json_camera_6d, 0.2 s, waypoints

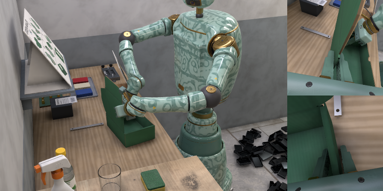R -126 121 1721, -42 89 19, -46 -39 80, 24. L -99 72 1474, -38 14 92, 89 -21 40, 8. Base. Camera 917, -2 -89 -46
{"right": {"position": [-0.126, 0.121, 1.721], "rotation": [-0.785, -0.246, -0.569, -0.458, -0.389, 0.799], "gripper": 0.024}, "left": {"position": [-0.099, 0.072, 1.474], "rotation": [-0.251, -0.967, 0.049, 0.892, -0.212, 0.400], "gripper": 0.008}, "base": [0.000, 0.000, 0.000]}

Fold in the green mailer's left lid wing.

{"right": {"position": [-0.125, 0.121, 1.721], "rotation": [-0.783, -0.249, -0.570, -0.457, -0.393, 0.798], "gripper": 0.024}, "left": {"position": [-0.099, 0.072, 1.475], "rotation": [-0.257, -0.965, 0.049, 0.889, -0.216, 0.403], "gripper": 0.008}, "base": [0.000, 0.000, 0.000]}
